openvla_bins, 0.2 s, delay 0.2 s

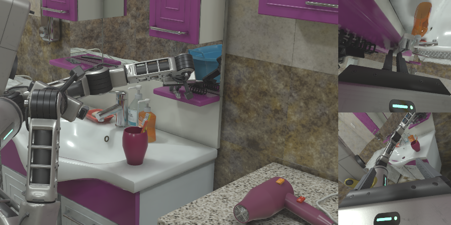R -256 -33 1356, -3 -8 100, 89 46 6, 110. L 19 -91 2063, -16 33 93, -98 6 -18, 11. Camera 762, 3 -95 -30

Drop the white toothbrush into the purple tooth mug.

128 128 128 128 128 128 255 111 124 106 113 131 128 0
